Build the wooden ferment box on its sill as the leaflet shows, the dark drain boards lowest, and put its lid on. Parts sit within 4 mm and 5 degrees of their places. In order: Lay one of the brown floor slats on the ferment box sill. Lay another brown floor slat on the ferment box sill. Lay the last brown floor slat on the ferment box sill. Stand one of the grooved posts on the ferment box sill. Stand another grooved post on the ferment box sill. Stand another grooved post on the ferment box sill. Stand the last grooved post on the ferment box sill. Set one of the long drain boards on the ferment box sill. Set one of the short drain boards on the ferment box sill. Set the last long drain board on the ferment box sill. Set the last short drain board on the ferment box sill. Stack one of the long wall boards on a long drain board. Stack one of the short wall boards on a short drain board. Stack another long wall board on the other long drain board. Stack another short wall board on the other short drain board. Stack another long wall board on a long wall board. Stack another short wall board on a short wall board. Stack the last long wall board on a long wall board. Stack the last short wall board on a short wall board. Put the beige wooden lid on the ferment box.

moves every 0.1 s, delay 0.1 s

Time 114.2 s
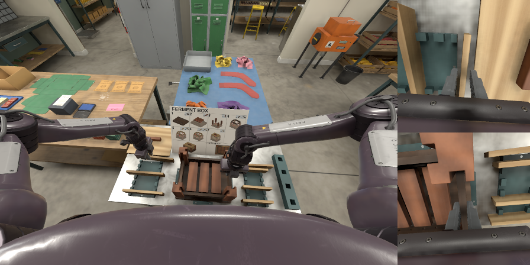C555 R540668300501600498600499493011e603558295 L431682331500600500512500599022e395562288 E500555

R500523499 L501506499
R500514499 L501505499
R500506499 L500503499
hold
L501499499500500499500
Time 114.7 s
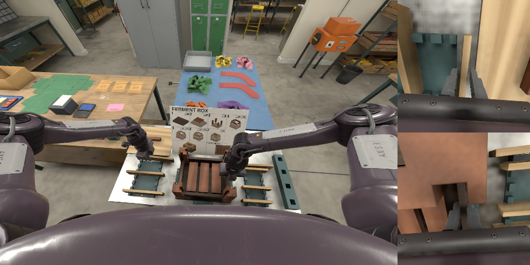C555 R540677300500600499600499493011e601564296 L431686331500600500512500599022e397565289 E500555

R501500499500500500510 L501499499500500499478
R501500499500500500508
hold
hold
hold
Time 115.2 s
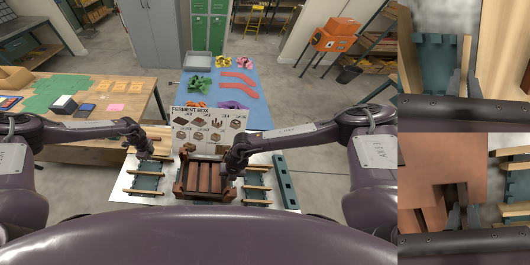C555 R540677300501600499600499493011e601564296 L432686331501600500512500599012e397565289 E500555

hold
hold
hold
R500498499 L500498499
R500491499 L500492499
R501484498500502501500 L501483499
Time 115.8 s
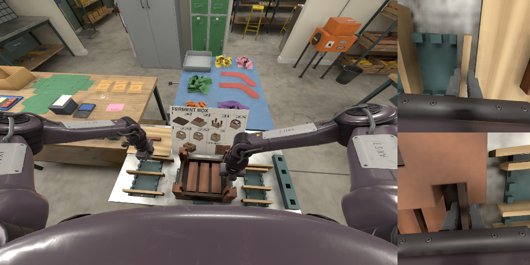C555 R540676300501600499600499493019e601564296 L431685331501600500512500599011e396564289 E500555

R506480494500509500500 L501468498
R513480489500516500503 L500454499
R518482486500523500500 L501445499e490473493
R521485483500528500500 L502441498
R524489482500530499500e523495478 L507441498
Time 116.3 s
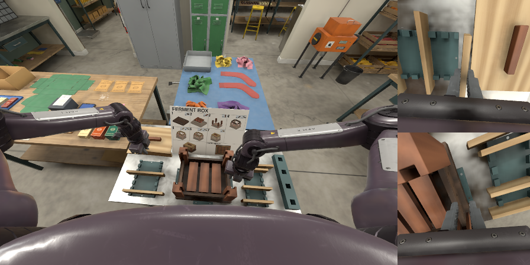C555 R546666295500600499593500465022e609560291 L432663331501600500512500599011e391555284 E500555

R524492482500530499500e521495477 L514444498
R525496481500530500500e522497471 L524454497
R525499480501530500500 L535466496
R526502479500530500500 L548476495500499500500e523487523
R526504479500530500500 L556483494e533483529
